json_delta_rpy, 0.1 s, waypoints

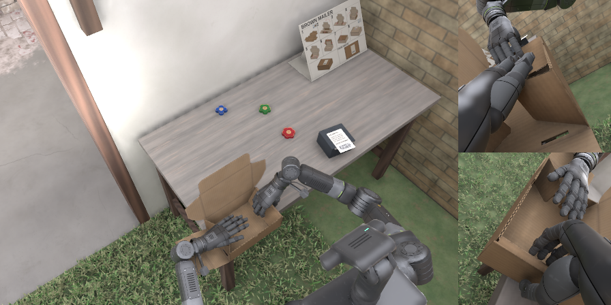R 500 -38 820, 0 0 -100, -11 99 0, 38, tips 15 23 124, 21 74 125, 4 77 125, -12 73 122, -28 75 109. L 468 147 788, -5 -51 -86, -14 86 -50, 29, tips 54 -104 74, 27 -144 96, 4 -153 102, -18 -145 97, -40 -123 85. Base. Camera -30 385 2153, 52 -26 -81, -48 -87 -3

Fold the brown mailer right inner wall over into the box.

{"right": {"position": {"x": 0.2, "y": -1.9, "z": -4.4}, "rotation": {"roll": 0.8, "pitch": 0.0, "yaw": 0.1}, "grip": 0.33, "thumb": {"thumb_x": 0.0, "thumb_y": 3.0, "thumb_z": 0.0}, "index": {"index_x": 0.0, "index_y": -4.0, "index_z": 0.0}, "middle": {"middle_x": 0.0, "middle_y": -2.5, "middle_z": 0.0}, "ring": {"ring_x": 0.0, "ring_y": -4.0, "ring_z": 0.0}, "little": {"little_x": 0.0, "little_y": -3.0, "little_z": 0.0}}, "left": {"position": {"x": -0.7, "y": -0.9, "z": -7.8}, "rotation": {"roll": -0.3, "pitch": 0.3, "yaw": 0.0}, "grip": 0.31, "thumb": {"thumb_x": 1.6, "thumb_y": 1.2, "thumb_z": 1.2}, "index": {"index_x": 0.4, "index_y": -0.6, "index_z": -1.1}, "middle": {"middle_x": 0.2, "middle_y": 0.2, "middle_z": 0.0}, "ring": {"ring_x": 0.2, "ring_y": -0.1, "ring_z": -0.1}, "little": {"little_x": 1.0, "little_y": 0.0, "little_z": 0.0}}, "base": {"forward": 0.5, "left": -0.2, "turn_left": 0.0}}
